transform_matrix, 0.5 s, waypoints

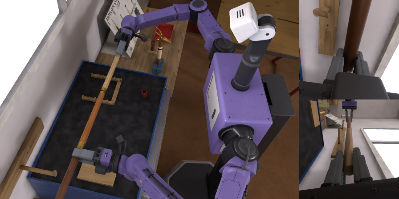R 520 -259 232, 21 98 0, -19 4 98, 18. L 629 244 230, 98 -20 -2, 2 0 100, 22. Base. Camera 428 750 1237, -4 -60 -80, -100 -1 6
right matrix: -0.960 -0.186 0.211 0.520 0.206 0.044 0.978 -0.259 -0.191 0.982 -0.004 0.232; gripper: 0.018
left matrix: 0.197 0.017 0.980 0.629 0.980 0.000 -0.197 0.244 -0.003 1.000 -0.017 0.230; gripper: 0.022
base: 0.000 0.000 0.000

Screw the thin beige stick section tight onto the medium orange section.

right matrix: -0.978 0.010 0.210 0.520 0.210 0.002 0.978 -0.259 0.010 1.000 -0.004 0.232; gripper: 0.009
left matrix: 0.200 0.007 0.980 0.628 0.980 -0.009 -0.200 0.244 0.008 1.000 -0.009 0.231; gripper: 0.000
